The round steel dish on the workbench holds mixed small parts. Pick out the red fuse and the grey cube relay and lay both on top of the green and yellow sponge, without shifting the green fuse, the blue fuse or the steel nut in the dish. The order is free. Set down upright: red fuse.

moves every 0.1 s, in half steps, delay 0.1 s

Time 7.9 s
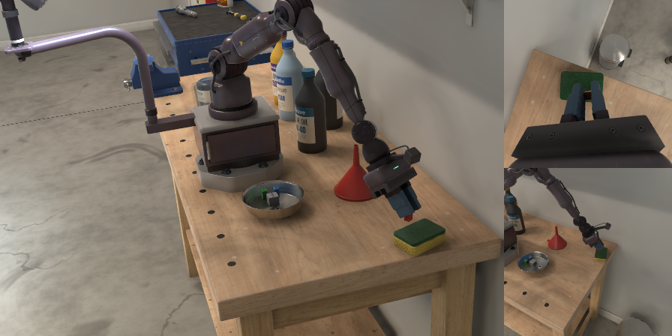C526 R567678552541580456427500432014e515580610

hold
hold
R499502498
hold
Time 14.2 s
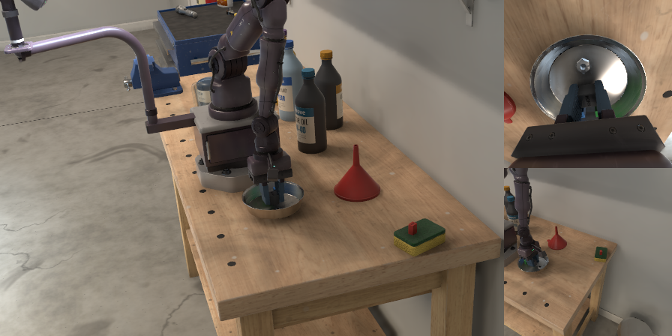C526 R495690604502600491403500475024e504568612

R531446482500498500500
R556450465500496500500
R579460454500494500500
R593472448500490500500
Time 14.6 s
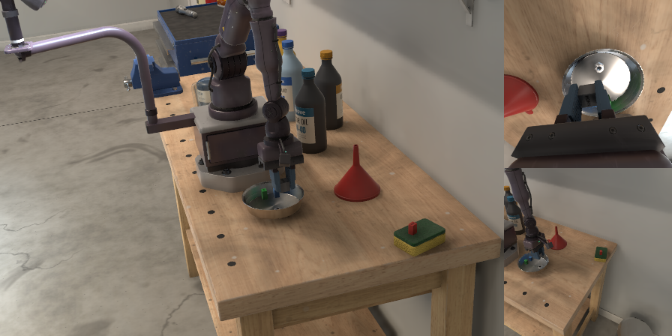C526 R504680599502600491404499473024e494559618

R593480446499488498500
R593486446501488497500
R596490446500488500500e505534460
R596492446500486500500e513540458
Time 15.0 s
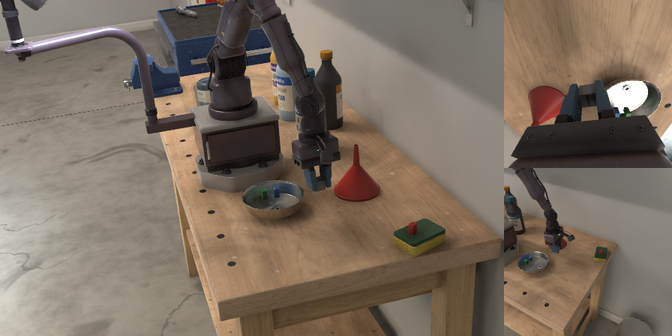C526 R524676587503600492406500465024e492562614

R595494445499486498500
R596496446499486498500
R596498446500486500500
R596502446500486500500
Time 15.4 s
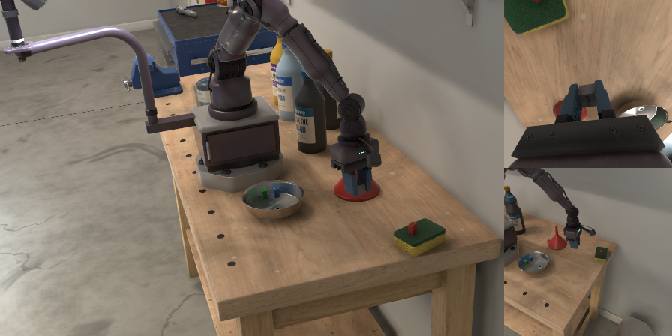C526 R545675575504600493411500455024e496571606

R595504445499488498500
R593508446497488499500
R593510448497490499500
R579514456499492498500e548588491
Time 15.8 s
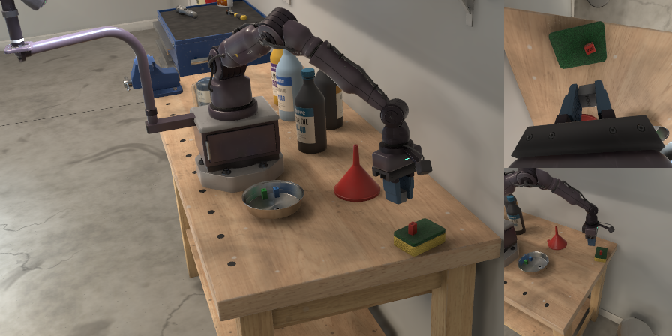C526 R565676564504600493415500447024e506586600

R560518465e539580496
R535520477
R520516491
R509508495
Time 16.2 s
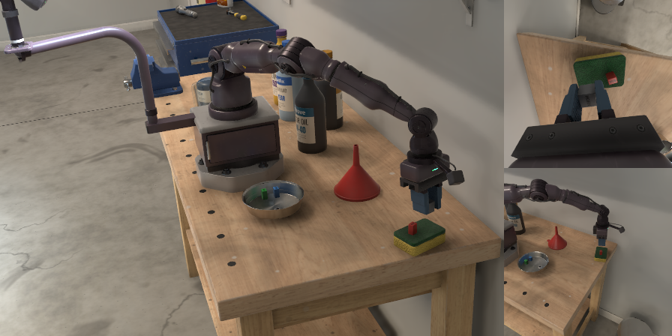C526 R576679557505600493416500446024e515602599

hold
hold
hold
R498510501
R497522499498500501500
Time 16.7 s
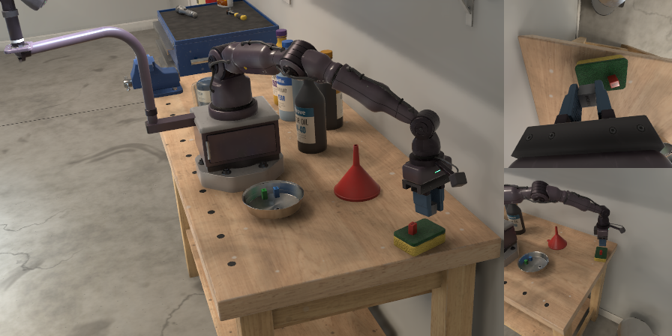C526 R577680557505600493416500445024e516604599

R499528498
R499526498
R499524498
R500520500
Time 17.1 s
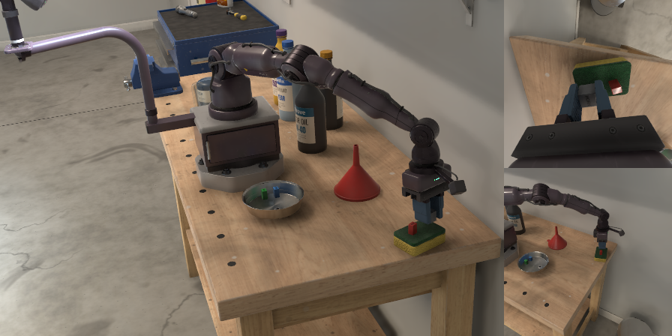C526 R577685557504600492416499445024e517607599

R500512500
R500508500
hold
hold
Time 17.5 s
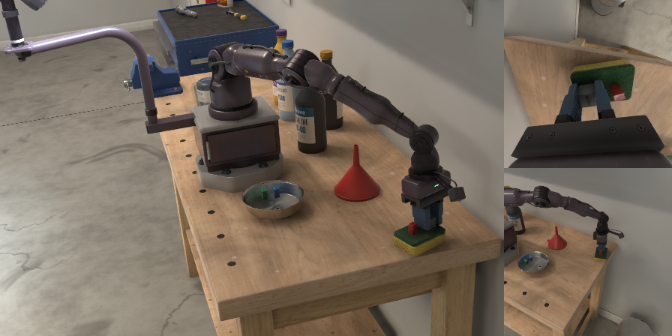C526 R577688557505600492416500445024e517609599

hold
R500502500501500502512
hold
hold
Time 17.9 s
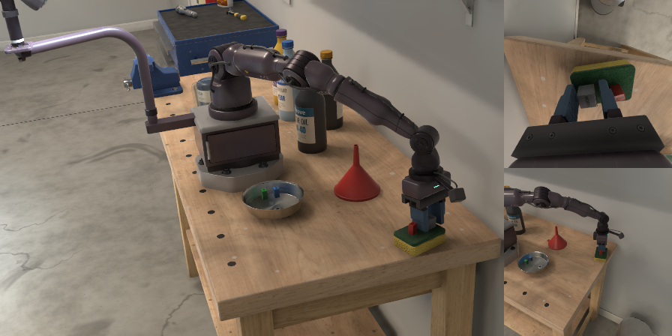C526 R577688557504600493416499445036e517610599

hold
R500492500
R498478501
R498456504500500500512
R497430506
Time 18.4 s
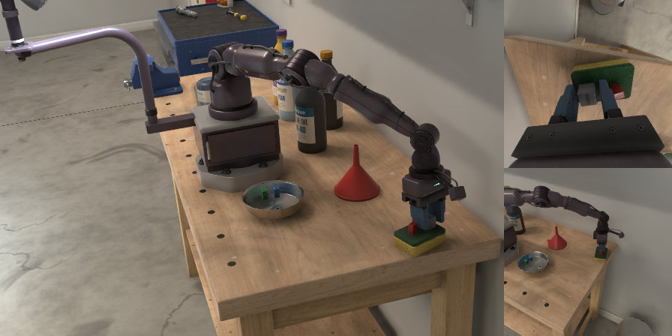C526 R577686557504600492416499445036e517609599

R496420505500500500540
R498428504500500500540
R499448505500500500525
R498470504
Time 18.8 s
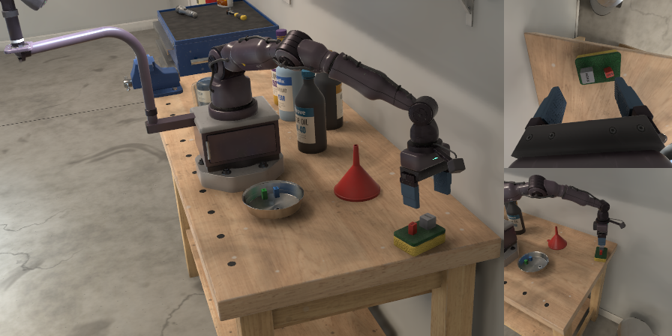C526 R576671558504600492416499445088e514598600

R498488501
R500496500
hold
hold
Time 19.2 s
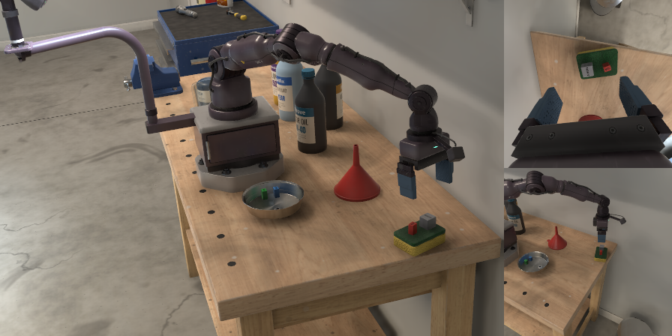C526 R576667558504600492416499445094e513595600

hold
hold
hold
hold
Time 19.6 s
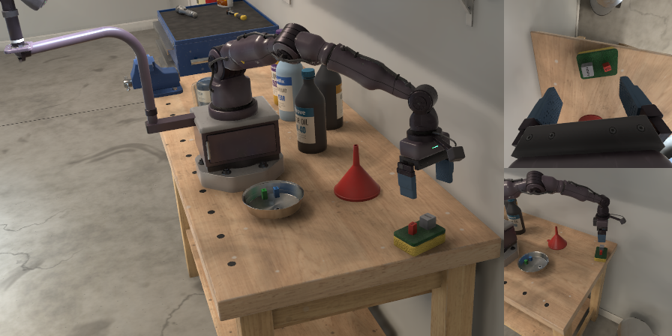C526 R576667558504600492416499445094e513595600

hold
hold
hold
hold
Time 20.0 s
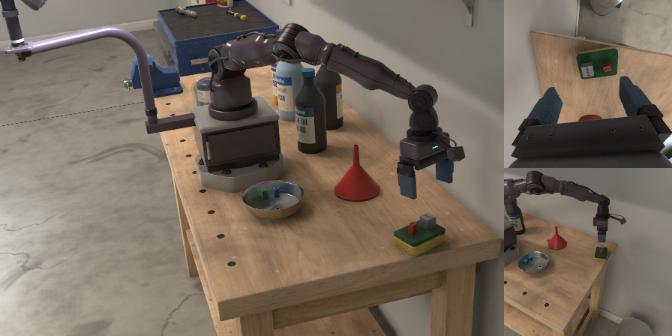C526 R576667558504600492416499445094e513595600

done
